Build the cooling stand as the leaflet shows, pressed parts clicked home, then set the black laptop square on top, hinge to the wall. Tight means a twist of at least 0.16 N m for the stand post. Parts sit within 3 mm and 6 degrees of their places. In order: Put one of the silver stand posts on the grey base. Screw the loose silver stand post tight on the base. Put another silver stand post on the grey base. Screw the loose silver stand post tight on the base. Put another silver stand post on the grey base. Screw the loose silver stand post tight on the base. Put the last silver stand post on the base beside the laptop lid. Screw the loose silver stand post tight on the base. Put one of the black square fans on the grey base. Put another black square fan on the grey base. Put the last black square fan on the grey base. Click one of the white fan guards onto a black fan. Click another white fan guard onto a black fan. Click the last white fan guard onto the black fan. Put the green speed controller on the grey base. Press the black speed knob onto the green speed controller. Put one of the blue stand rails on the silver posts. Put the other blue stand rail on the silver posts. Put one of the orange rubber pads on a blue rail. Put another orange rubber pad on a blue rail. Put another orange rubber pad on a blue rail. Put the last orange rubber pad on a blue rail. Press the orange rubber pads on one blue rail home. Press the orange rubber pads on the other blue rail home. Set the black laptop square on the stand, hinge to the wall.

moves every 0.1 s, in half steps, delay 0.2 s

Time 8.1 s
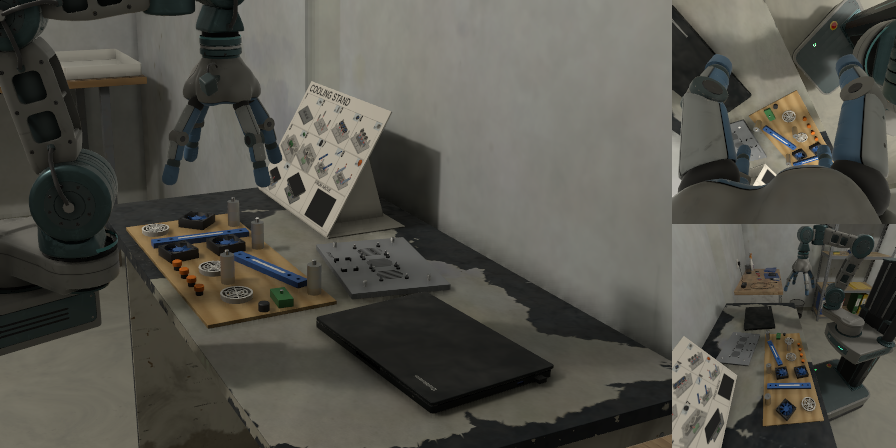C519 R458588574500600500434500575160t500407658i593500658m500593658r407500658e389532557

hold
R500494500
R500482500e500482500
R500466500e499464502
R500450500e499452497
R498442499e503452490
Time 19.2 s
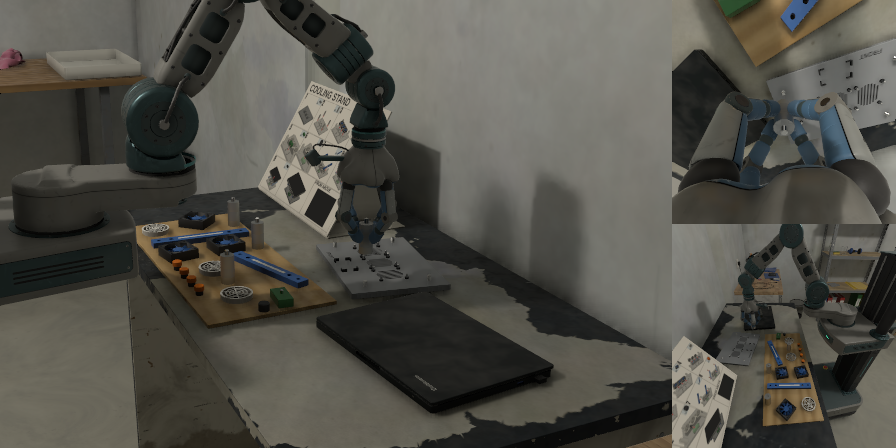C519 R513634630499600501564500577020t500480656i520500656m500519656r481500657e462521613

R503512499501396498500
R500512500500394500500
R500512500498394499500
R502514501500394500500
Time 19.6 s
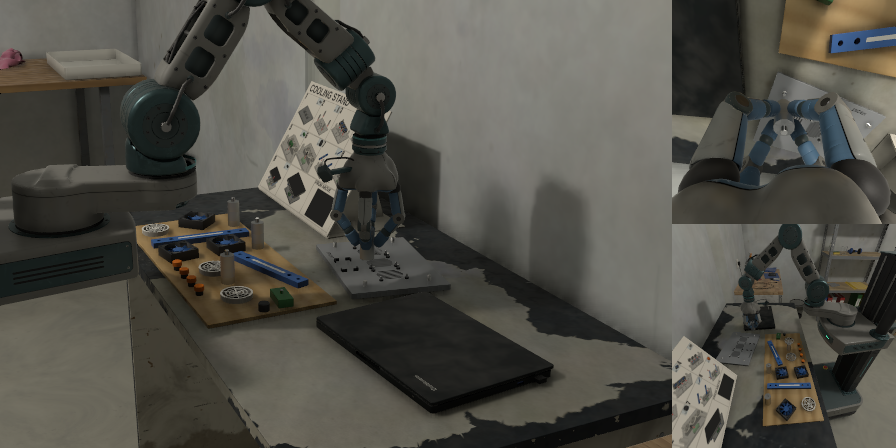C519 R513637630500600500495500600020t500480656i520500656m500519656r481500657e465522612

R503514499500394500500
R503512499500396500500
R500510500501402498500
R500510500501416498500
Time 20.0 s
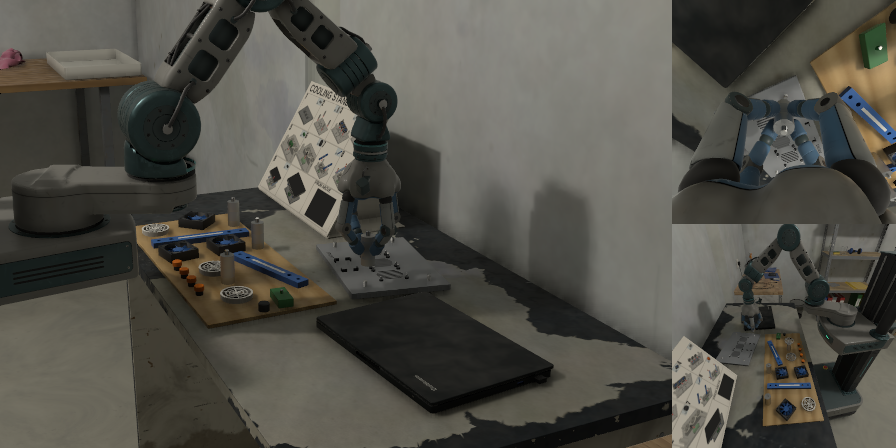C519 R514640630500600500427500569020t500480656i520500656m500519656r481500657e467524610

R500508500500432500500
R500506500500452500500
R500504500500472500500
R500500500500488500500t500509497i485499492r516499492
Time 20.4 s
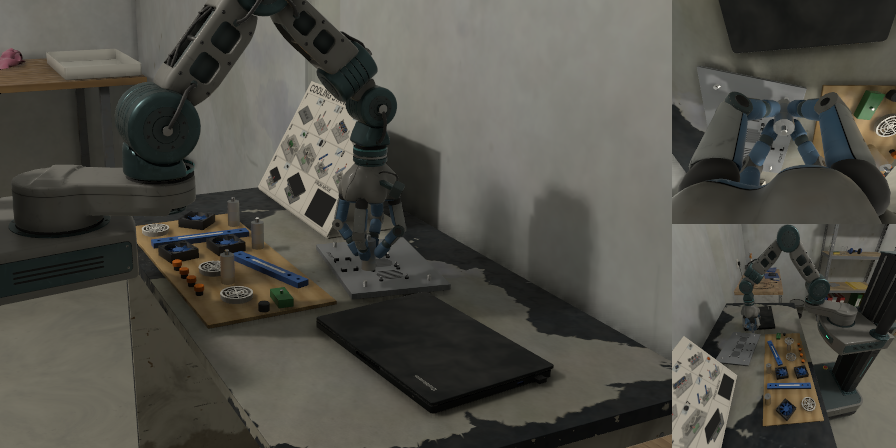C519 R514642630500600500403500524020t500480656i520500656m500519656r481500657e468525609

R500498500500496500500
hold
R500500500
Rt500509496i485499492r516499492
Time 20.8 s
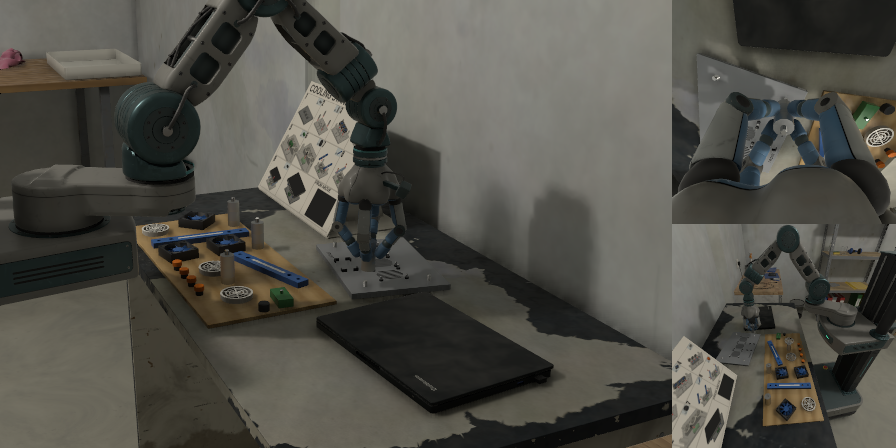C519 R514642630500600500402500519020t500480657i520500656m500519656r481500657e468525609

Ri485499492r516499492
Ri485499492r516499492
Ri485499492r516499492
Ri485499492m500486493r516499492
Ri485499492r516499492
Ri485499492r516499492
R498502499i484499492r516499492
R497506501i484499492r516499492
R496510501i485499492r516499492
R496510501i485499492r516498492
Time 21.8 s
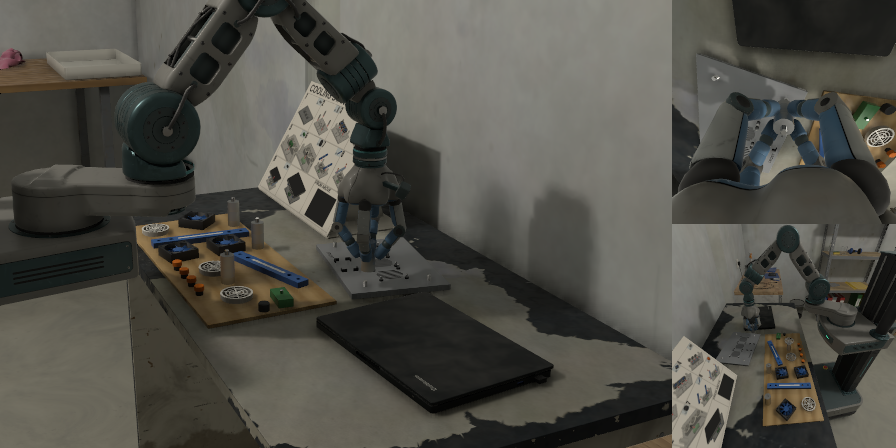C519 R514643630500600500402500519020t500480657i520500656m500519656r481500657e468526609

R496510501i484498492r516498492
R498512499i484498492r516498492
R500512500i484498492r516498492
R500512500i484498491r516498491
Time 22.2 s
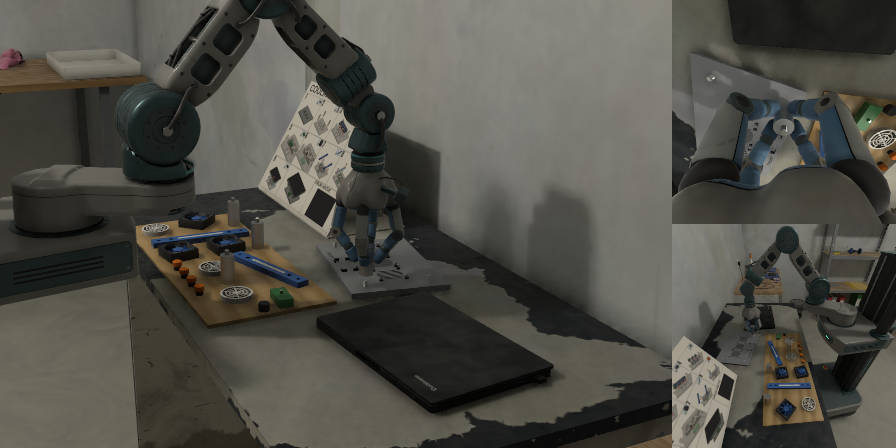C519 R513645630500600500402500519020t500480657i520500656m500519656r481500657e469526610

R500510500i484498491r516498491
R500510500i484498491r516498491
R500512500i485498492r516498492
R500512500t500509495i485498492r516498492
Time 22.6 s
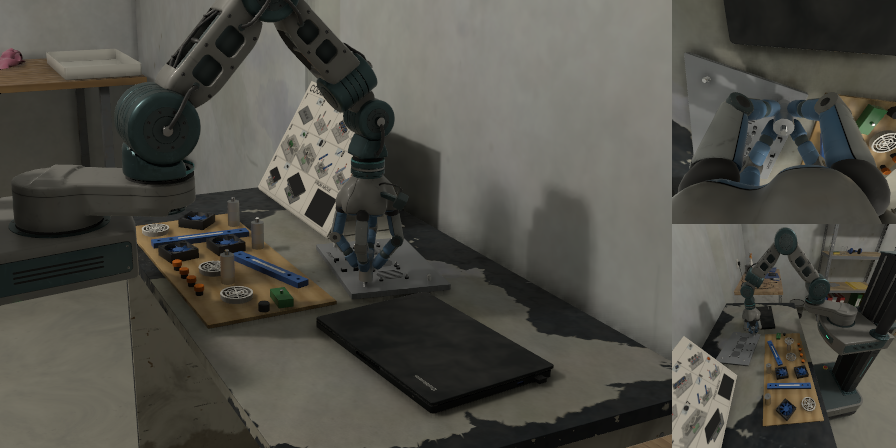C519 R513647630500600500402500519020t500480657i520500656m500519656r481500656e470528611

R500498500i485498492r516498492
Ri485498492r516498492
R500500500t500509496i485498492r516498492
Ri485498492r516498492
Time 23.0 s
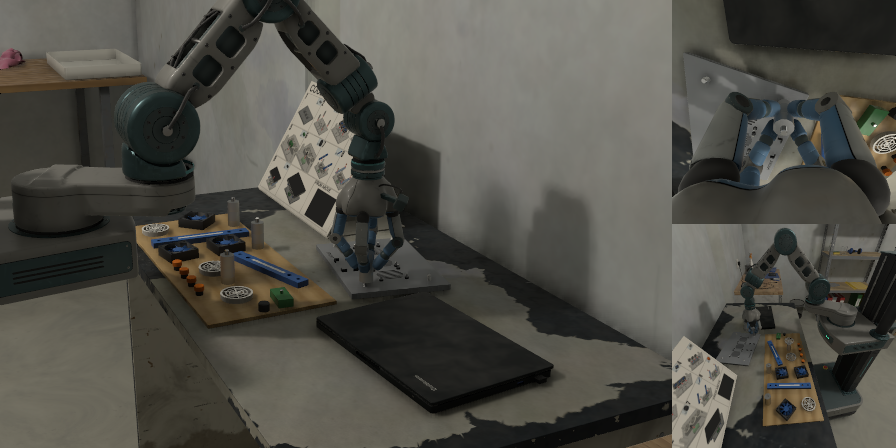C519 R513648630500600500402500519020t500480656i520500656m500519656r481500656e470528611

Ri485498492r516498492
Ri485498492r516498492
Ri485498492r516498492
R498498499i485498492r516498492
R498496499i485498492r516498492
R501496498i485498492r516498492
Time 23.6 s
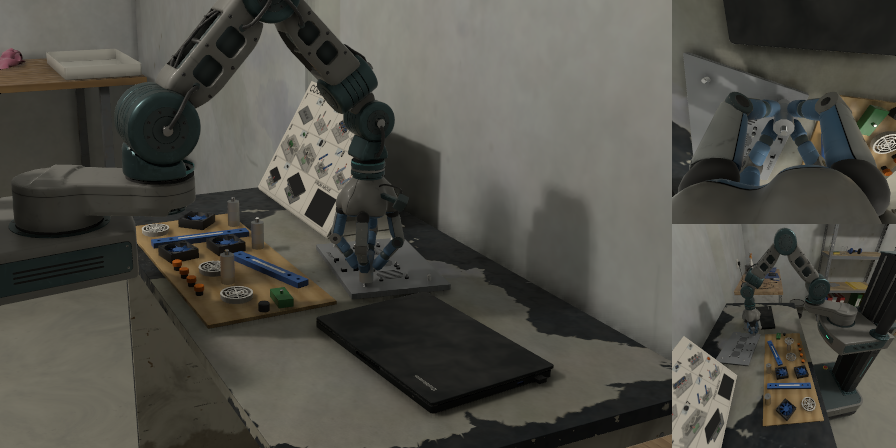C519 R513648630500600500402500519020t500480656i520500656m500519656r481500656e470528611

R501500498i485498492r516498492
R501504498i485498492r516498492
R500508500i485498492r516498492
R500508500i485498492r516498492
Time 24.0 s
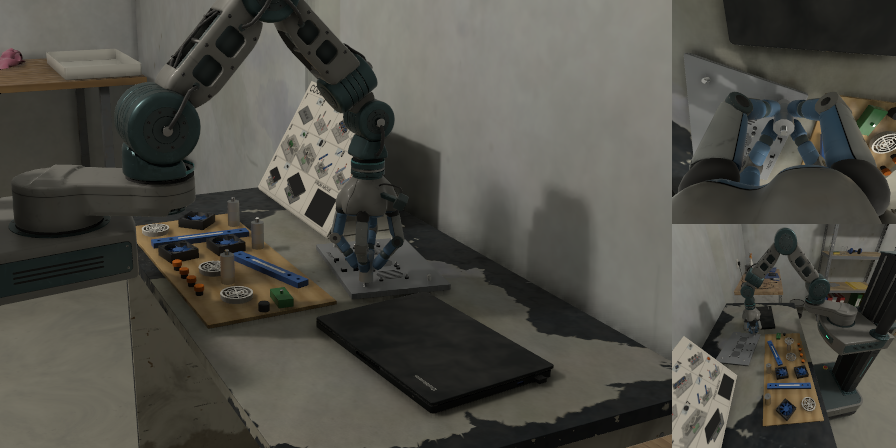C519 R513648630500600500402500519020t500480656i520500656m500519656r481500656e470528610

R500510500i485498492r516498492
R500508500i485498492m499486493r516498492
R502508501i485498492m499486493r516498492
R502500501i485498492m499486493r516498492
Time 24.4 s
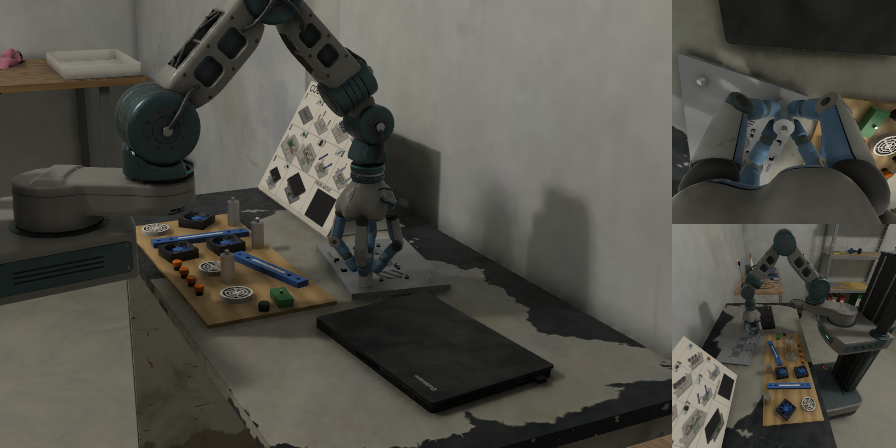C519 R513649630500600500402500519020t500480656i520500656m500519656r481500656e471529611

Ri485498492m499486493r516498492
Ri485498492m499486493r516498492
Ri485498492m499486493r516498492
Ri485498492m499486493r516498492
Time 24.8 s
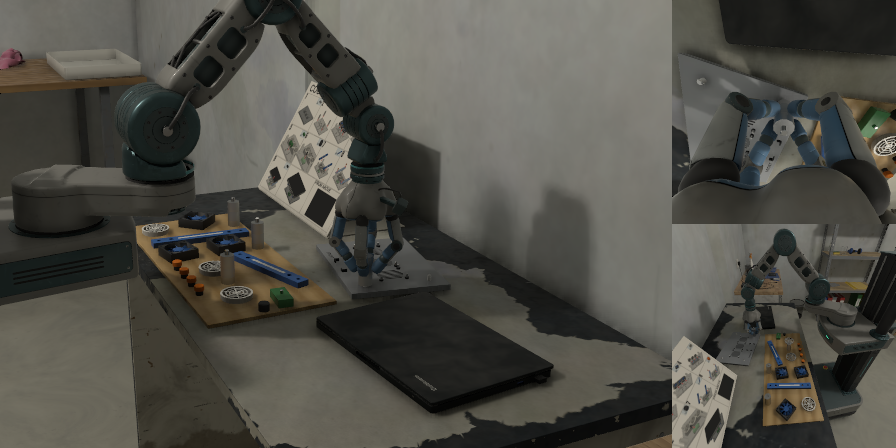C519 R513649630500600500402500519020t500480656i520500656m500519656r481500656e471528611

Ri485498492m499486493r516498492
R502500501500502500500i485498492m499486493r516498492
R502500501500508500500i485498492r516498492
R502500501500532500500i485498492r516498492
R502500501500570500500i485498492r516498492
R502500501500598500500i485498492r516498492
R502500501500608500500i485498492r516498492
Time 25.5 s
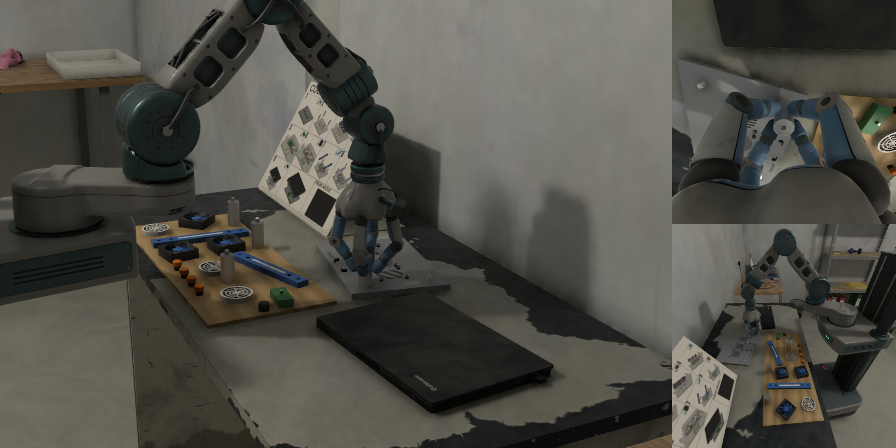C519 R513649630500600500406500534020t500480656i520500656m500519656r481500656e471528611

R502500501500608500500i485498492r516498492
R502500501498608499500i485498492r516498492
R502500501498610499500i484498492r516498492
R500500500500610500500i484498492r516498492
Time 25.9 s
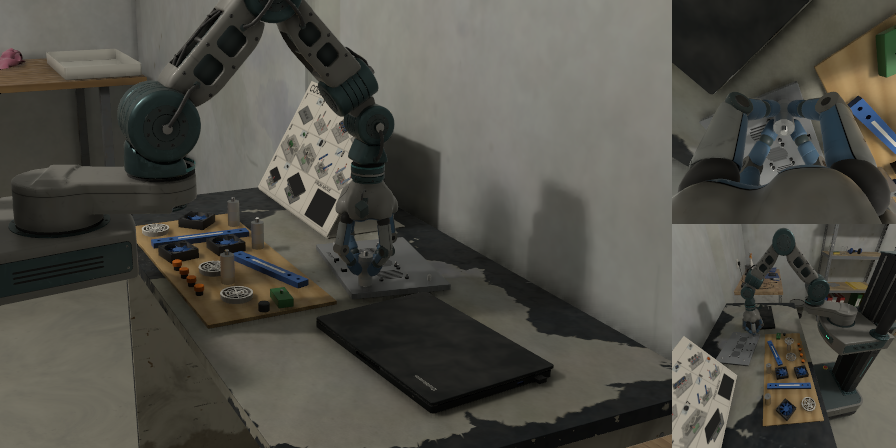C519 R513649630500600500455500589020t500480656i520500656m500519656r481500656e471528613

R501500498500610500500i485498492r516498492
R500500500500608500500i485498492r516497492
R500500500500608500500i485498492r516497492
R500500500500608500500i485497493r516497492
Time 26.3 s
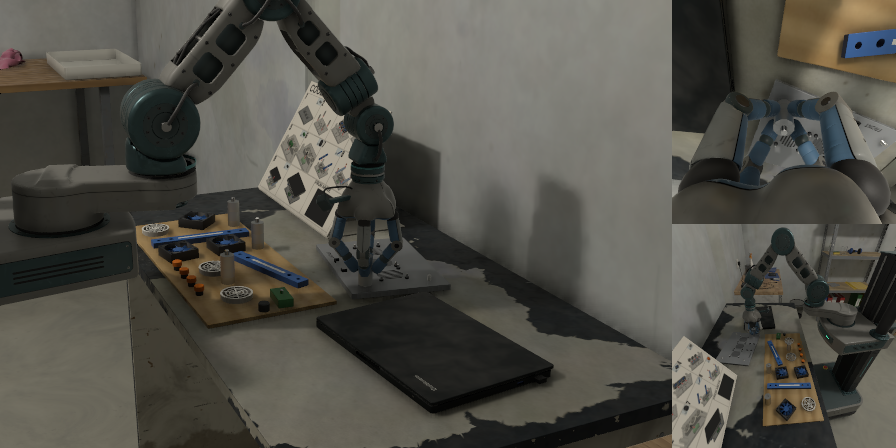C519 R513649630500600500532500595020t500480656i520500656m500519656r481500656e471527616

R500500500500606500500i485497493r516497492
R500500500500606500500i485497493r516497492
R500500500500608500500i485497492r516497492
R500500500500608500500i485497492r516497492
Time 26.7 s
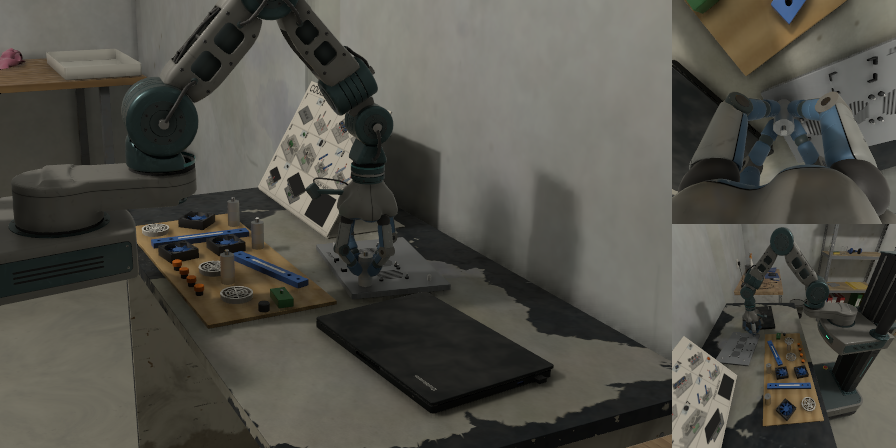C519 R513649630500600500589500546020t500480656i520500656m500519656r481500656e470527618

R500500500500606500500i485497492r516497492
R500500500500606500500i485497493r516497492
R500500500500608500500i485497493r516497492
R500500500500608500500i485497493r516497492
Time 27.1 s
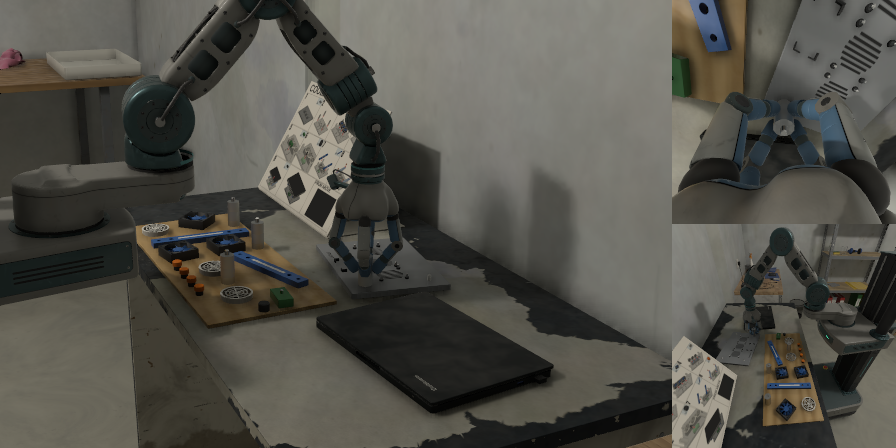C519 R513649630500600500596500470020t500480656i520500656m500519656r481500656e470527620

R500500500500608500500i485497492r516497492
R500500500500608500500i485497492r516497492
R500500500498608499500i485497492r516497492
R501500503498606499500i485497493r516497492
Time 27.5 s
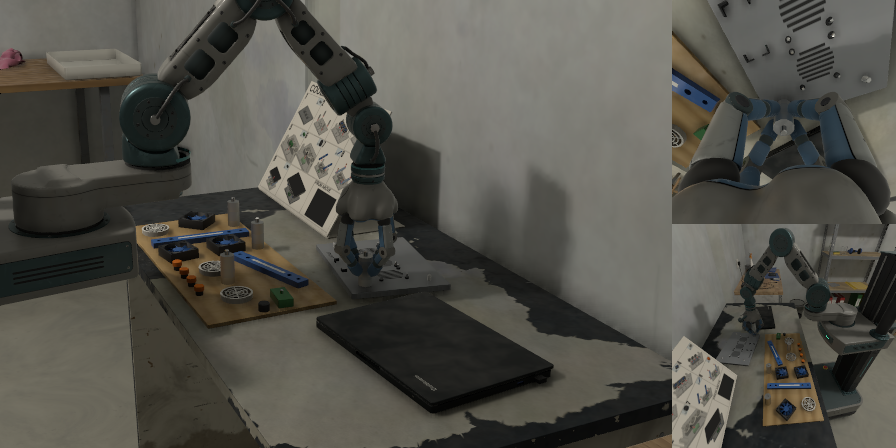C519 R513649630500600500547500412020t500480656i520500656m500519656r481500656e469528622

R502500501500606500500i485497493r516497492
R502500501501608498500i485497493r516497492
R502500501501608498500i485497492r516497492
R502500501500608500500i485497492r516497492
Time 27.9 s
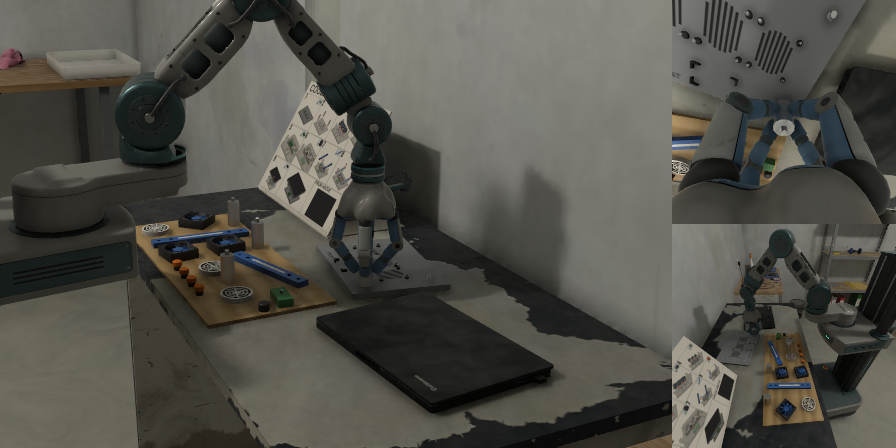C519 R513649630499600500472500404020t500480656i520500656m500519656r481500657e467529624

R502500501500584500500i485497492r516497492
R502500501498542499500i485497492r516497491
Ri485497492r516497491
Ri485497492r516497491
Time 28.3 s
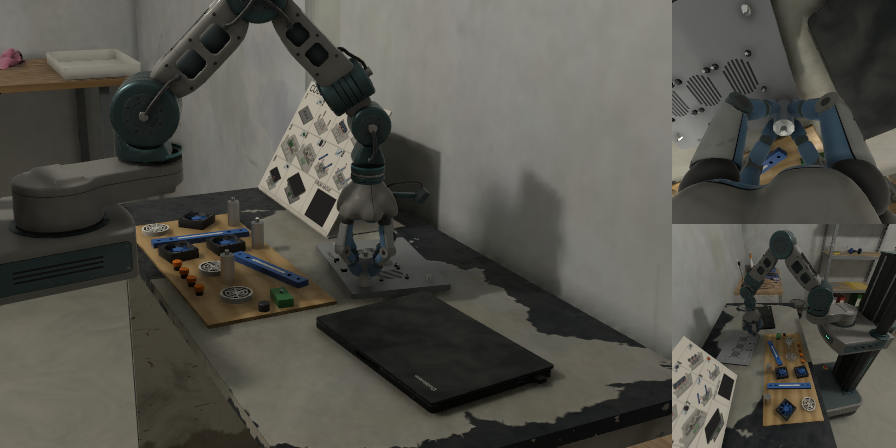C519 R513649630500600500419500441020t500480656i520500656m500519656r481500657e466529625

Ri485497492r516497492
R502500501500500500500t500507497i488498494m500490495r512498494
R502500501500494500500t500502499i496499498m500496498r504499498
R502500501500482500500t500499500i501500500m500501500r499500500
R502500501500446500500t500497500i503500500m500503500r497500500
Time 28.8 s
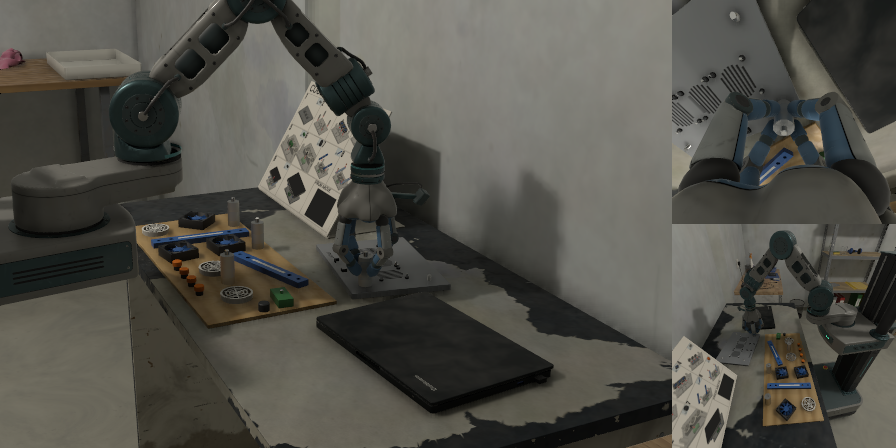C519 R513649630500600500418500442021t500480656i520500656m500520656r480500656e466529625

R500502500500410500500t500497500i503500500m500503500r497500500
R500502500500392500500
R500500500502390501500
R500498500502390501500t500498500i502500500m500502500r498500500
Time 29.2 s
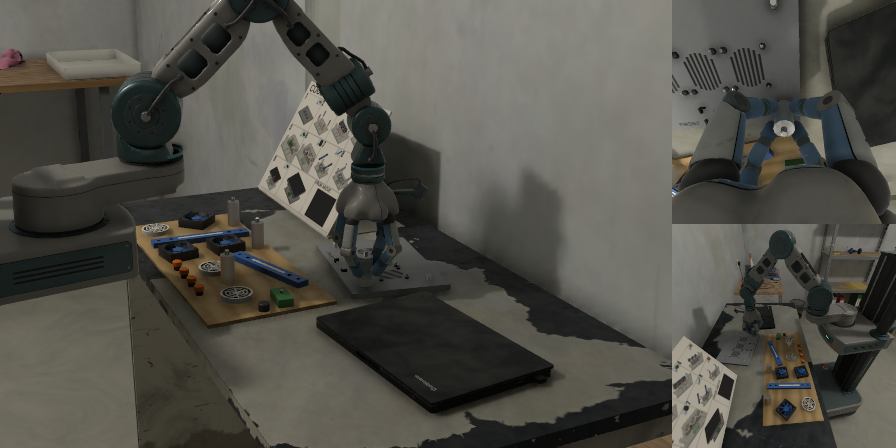C519 R513650630500600499460500408027t500477656i523500656m500523657r477500657e467529624

R498500499500390500500t500498501i502500501m500503501r497500501
R500500500500390500500t500498501i503500501
R500500500500390500500t500498501
R501500498500390500500
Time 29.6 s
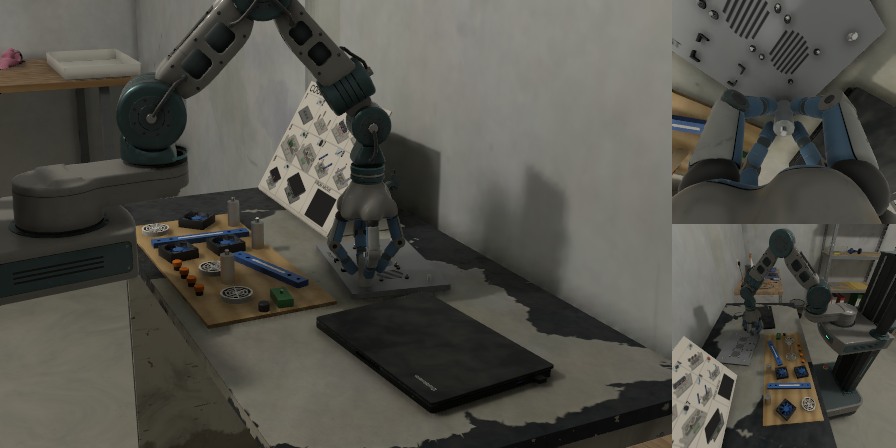C519 R513649630500600500537500407032t500474657i525500657m500525657r474500657e468528622

R500500500500390500500m500501500r499500500
R500500500499390502500
R500500500499390502500
R500498500500390500500
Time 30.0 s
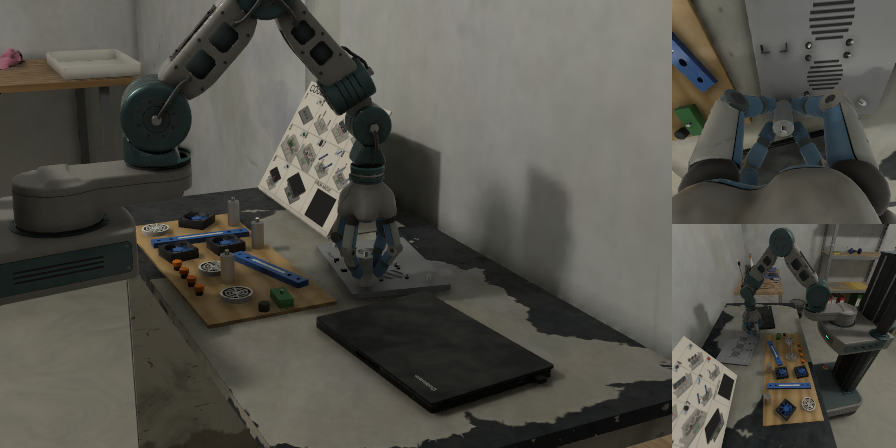C519 R513649630500600500593500462034t500473657i526500657m500526658r474500657e469528620

R500498500500390500500
R500500500500390500500
R500500500500392500500
R500500500499392502500
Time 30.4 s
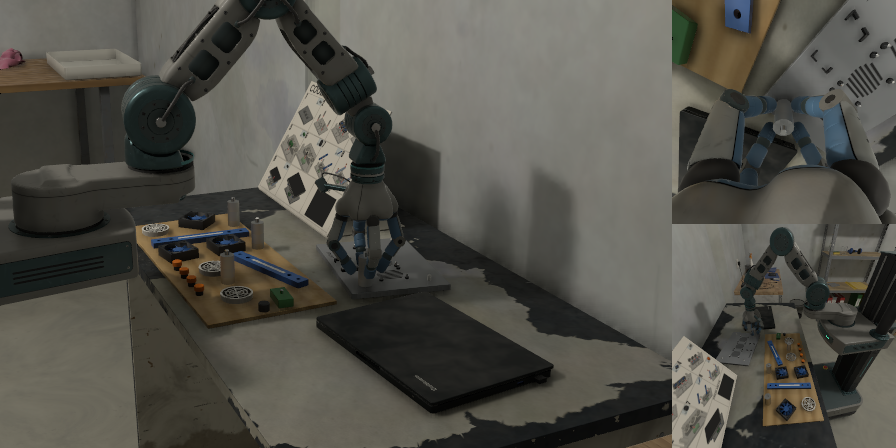C519 R513649630500600500592500540034t500473657i526500657m500527658r473500657e470527618

R500500500499390502500
R500500500500390500500
R500498500500390500500
R500498500500390500500
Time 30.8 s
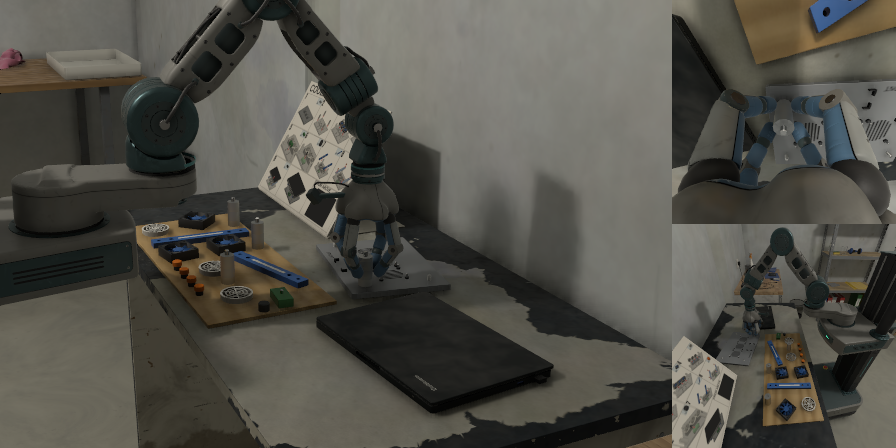C519 R513649630500600500536500593034t500473657i526500657m500527658r473500657e471527616

R500500500500390500500
R500500500500390500500
R500500500500390500500
R500500500500390500500
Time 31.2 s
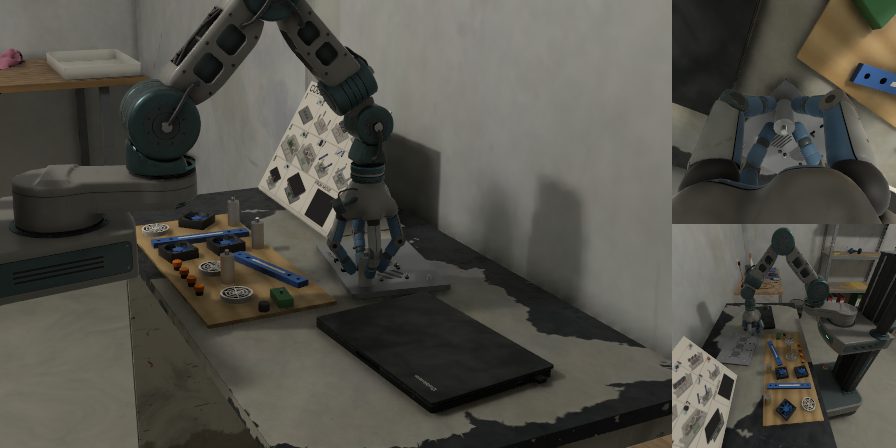C519 R513649630500600500459500591034t500473657i526500657m500527658r473500657e471528614

R500500500500390500500
R500500500499390502500
R500500500499398502500
R500500500500436500500
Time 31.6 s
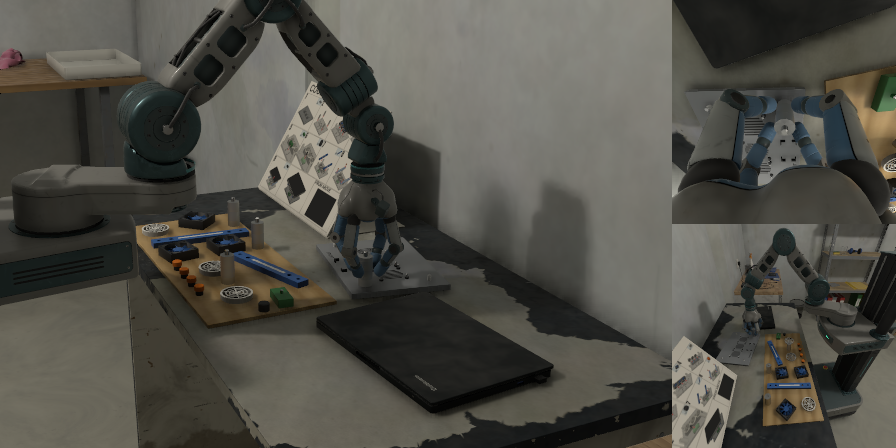C519 R513649630500600500406500534034t500473657i526500657m500527658r473500657e471528612

R500500500501474498500
hold
hold
R500498500500508500500t500506500i495500500m500494500r506500500
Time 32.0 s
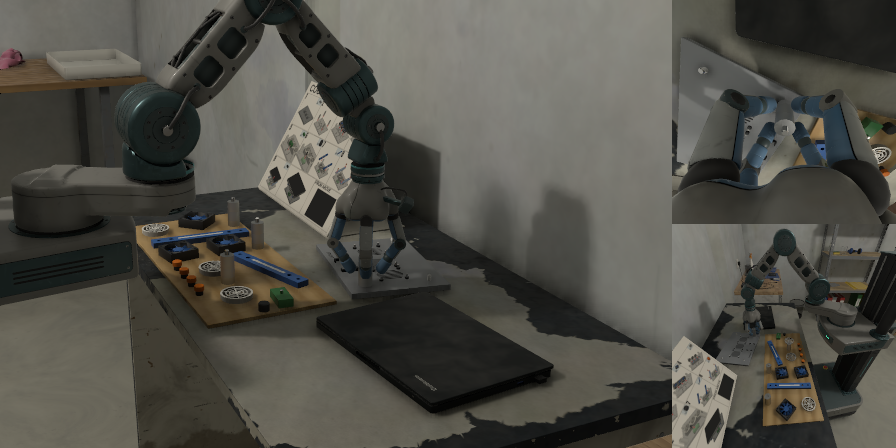C519 R513649630501600500400501505034t500473657i526500657m500527658r473500657e471528611

R500498500500520500500t500503500i499500500m500498499r502500499
R500500500500552500500t500505498i493500497m500492497r508500497
R500500500500586500500t500505500i496500500m500495500r505500500
R500500500500606500500t500504501i497500501m500497501r503500501
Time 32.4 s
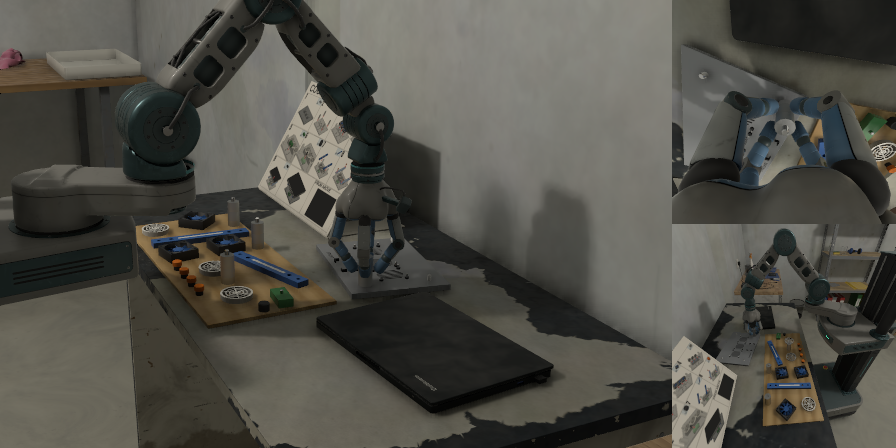C519 R513649630500600500403501523026t500477657i523500657m500523657r477500657e471528612

R500500500500610500500t500498501i503500501m500501501r498500501
R500502500500608500500t500502498i495500497m500494496r505500497
R500502500500608500500t500507495i487500493m500487492r512500493
R500500500500608500500t500510494i484500491m500483491r516500491
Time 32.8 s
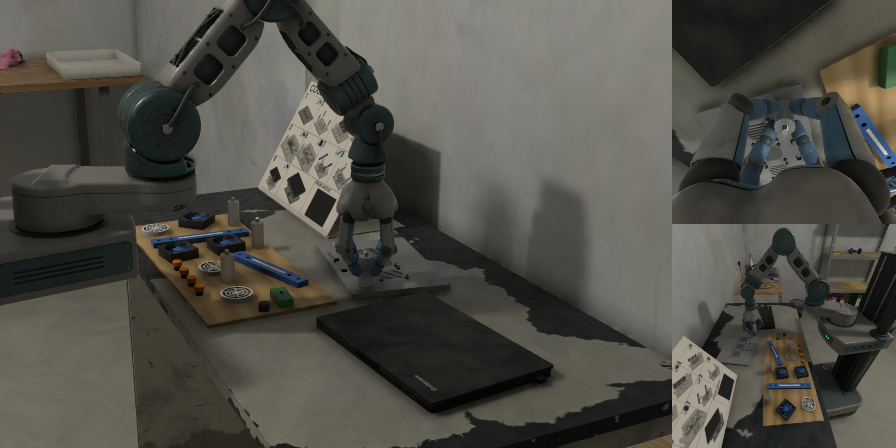C519 R513649630500600500446500584024t500479657i523500657m500522657r479500657e471528614

R500498500500610500500i485500493m500485493r514500493
R500498500500610500500i486500493m500486493
R500498500500608500500t500508496
R500498500500608500500
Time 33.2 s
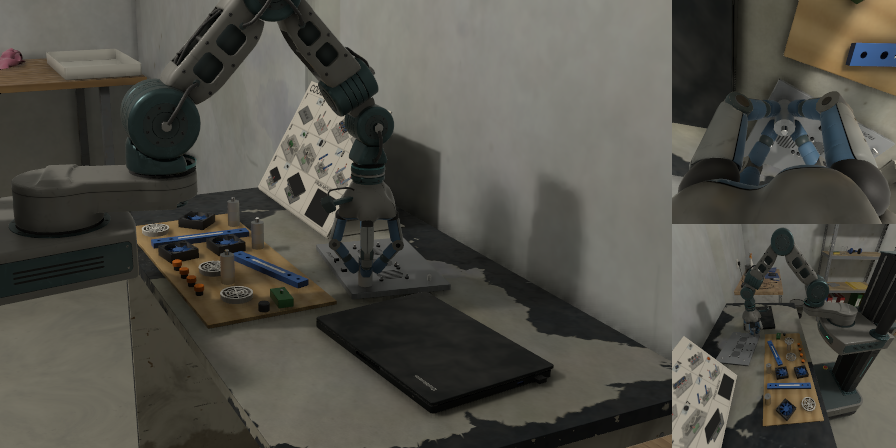C519 R513650630500600500522500598020t500480656i520500656m500520656r481500655e471527616

R500498500500608500500
R499498502500608500500
R499498502500610500500
R499498502500610500500
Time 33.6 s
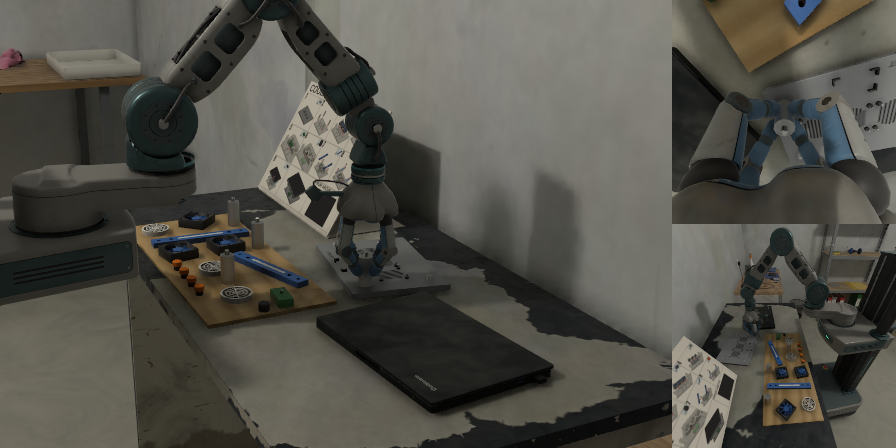C519 R513650630500600500584500554020t500480656i520500656m500520656r481500656e471527618

R501498503500608500500
R501498503500608500500
R501498503498608499500
R502498501498608499500
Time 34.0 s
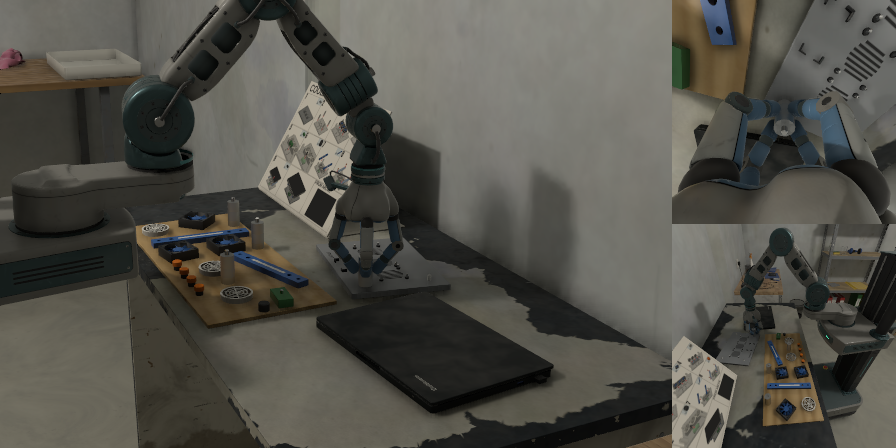C519 R513650630500600500598501478020t500480656i520500656m500520656r481500656e470528620

R502498501501608498500
R502498501501610498500
R502498501500610500500
R502498501500608500500
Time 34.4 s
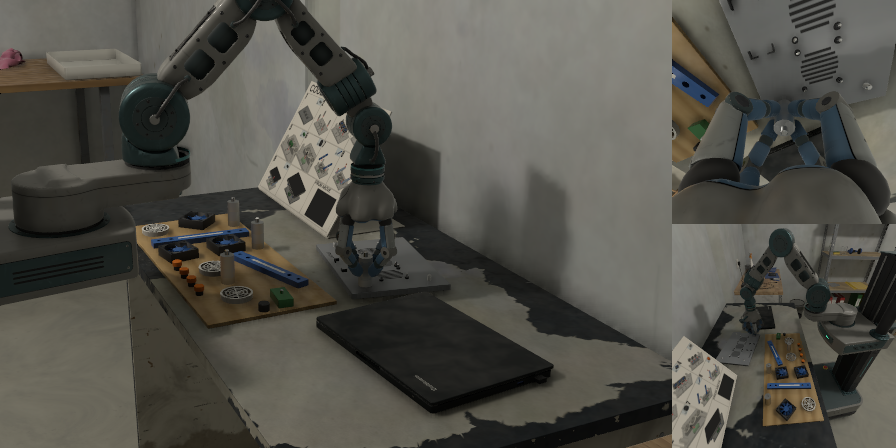C519 R513650630500600500554500416020t500480656i520500656m500520656r481500656e469528622

R502498501501608498500
R502498501499608497500
R502498501498610499500
R502498501500610500500
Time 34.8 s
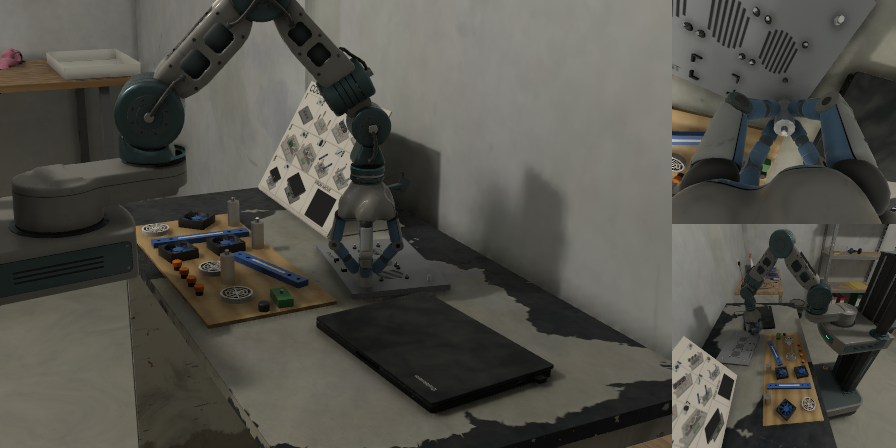C519 R513650630500600500479500402020t500480656i520500656m500520656r481500656e467529624

R503498499500608500500
R503498499501608498500
R503498499500602500500
R501498498500566500500
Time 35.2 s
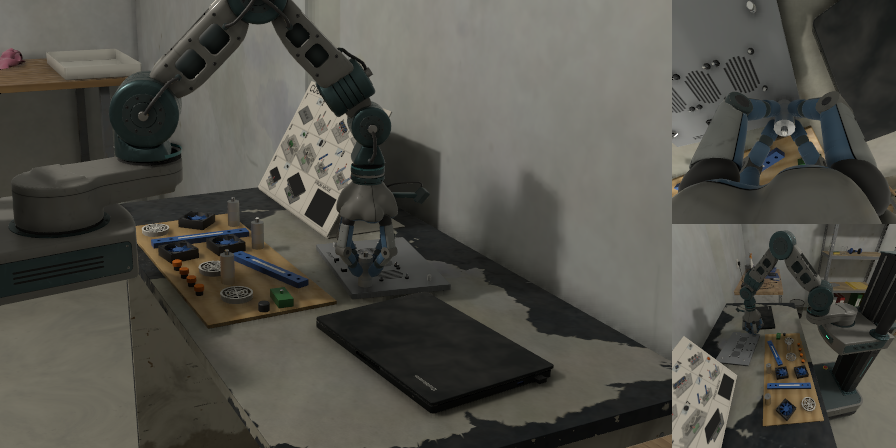C519 R513650630500600500416500446020t500480656i520500656m500520656r481500656e466530625

R501498498498526499500
hold
hold
R501498498500492500500t500506497i490499495m500490495r511499494
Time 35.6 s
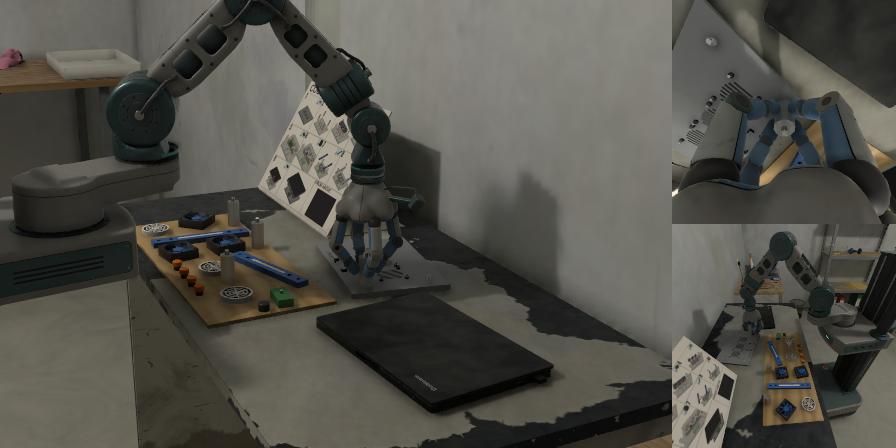C519 R513650630500600500404500473020t500480656i520500656m500520656r481500656e466530626

R501498498500480500500t500502499i497500498m500496498r504500498
R501498498500448500500t500499500i501500500m500501500r499500500
R501498498500414500500t500497500i503500500m500503500r497500500
R501498498500394500500
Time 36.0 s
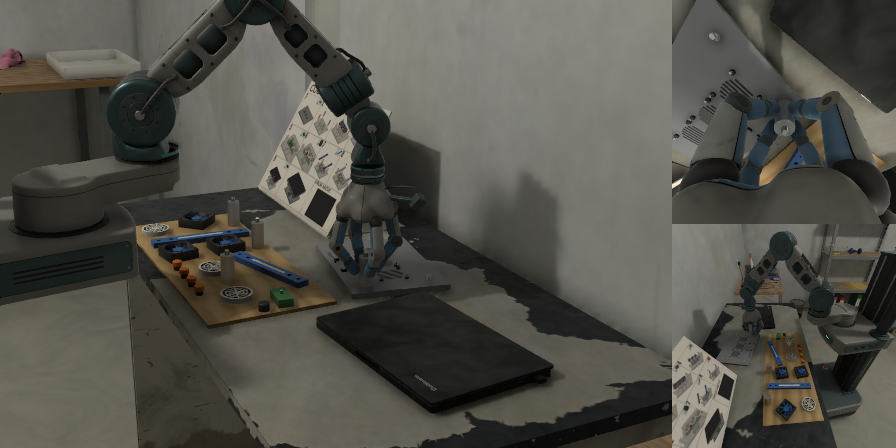C519 R513650630500600500410500457022t500479656i522500656m500521656r480500656e466530626

R500500500500390500500
R500500500500390500500i499500500
R500500500500392500500i499500500
R500500500500392500500
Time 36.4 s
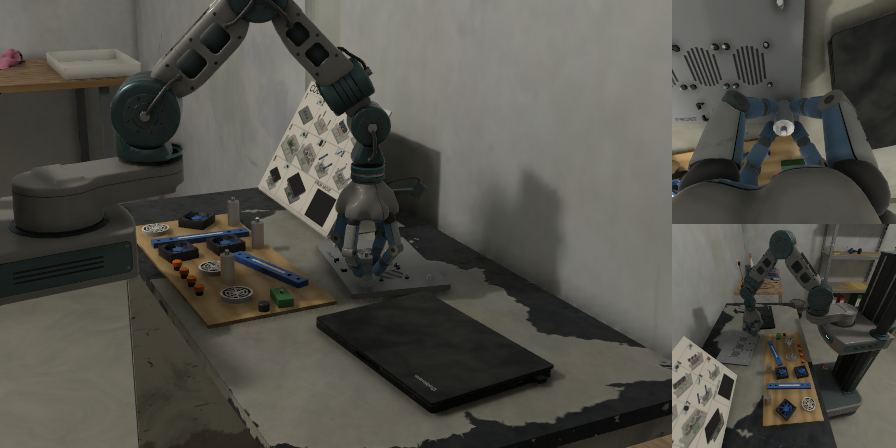C519 R513649630500600500465500406027t500477656i523500656m500523656r477500656e467529624

R500500500499392502500
R500500500499390502500
R500500500502390501500
R500500500502392501500
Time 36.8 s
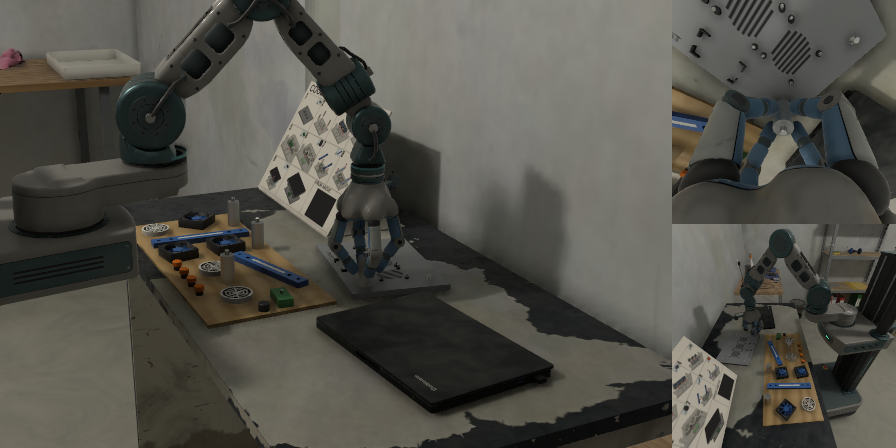C519 R513649630500600499542499409027t500477656i523500656m500523656r477500656e468528623

R500500500500392500500
R500500500500392500500
R500500500500392500500
R500498500500392500500e507498483
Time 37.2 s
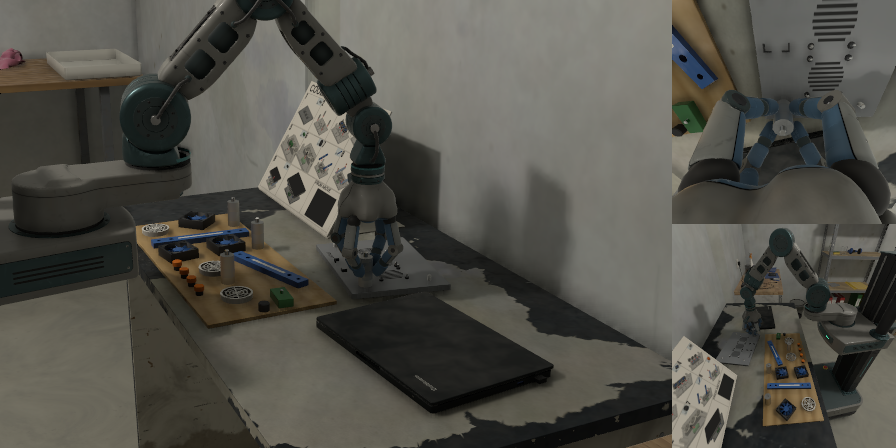C519 R513649630500600500594500465027t500477656i523500656m500523656r477500656e469528621

R500498500499392502500i501500500m500501500r499500500
R501500498499392502500
R500500500500392500500
R499500502500392500500t500499500
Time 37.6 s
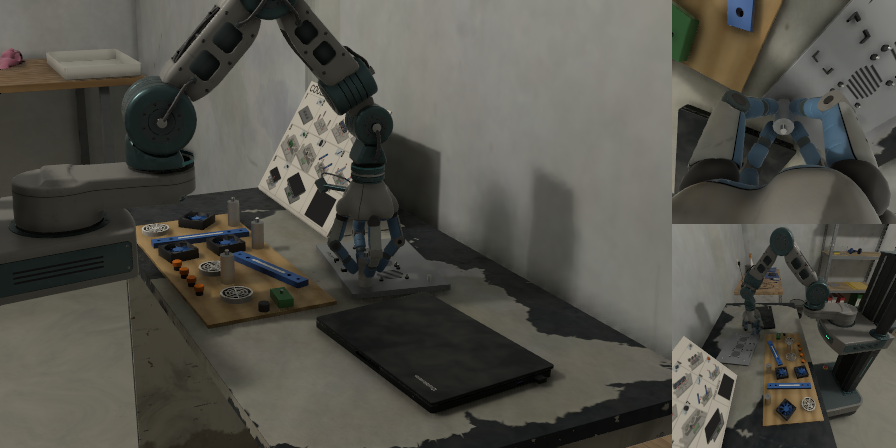C519 R513649630500600500591500541028t500477656i523500656m500524656r477500656e471527618

R500498500500392500500t500499501i501500501
R500500500500392500500t500498501m500501501r499500501
R500500500500392500500t500498501i502500501m500502501r498500501
R500500500500392500500t500498501i502500501r497500501
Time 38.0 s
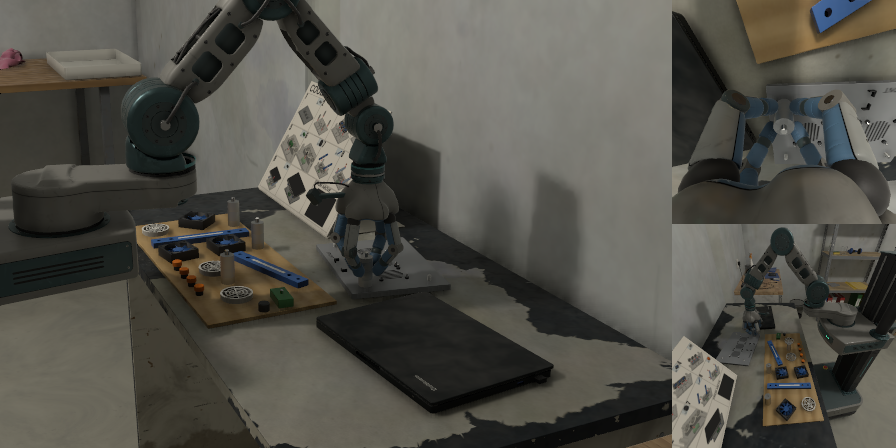C519 R513649630500600500535500594029t500476656i524500656m500524656r476500656e471527616

R500500500500390500500i502500501m500502501r498500501
R500500500500390500500
R500500500500392500500t500499500
R500500500500392500500i501500500r499500500
